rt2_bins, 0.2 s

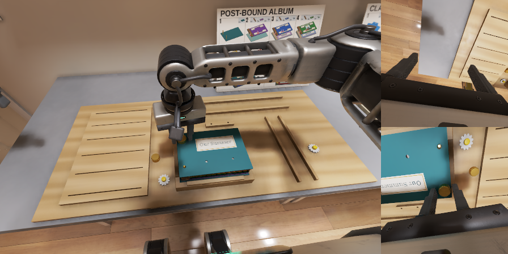R 370 -16 96, 0 -1 -100, -11 99 0, 34. L 434 435 215, 0 0 -100, -1 -100 0, 110. Base. Head -7 52. Camera 115 -9 464, 61 -8 -79, -12 -99 0

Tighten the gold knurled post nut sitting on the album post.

0 128 128 128 128 127 219 176 128 128 128 128 128 128 0 128 128 128 128 128
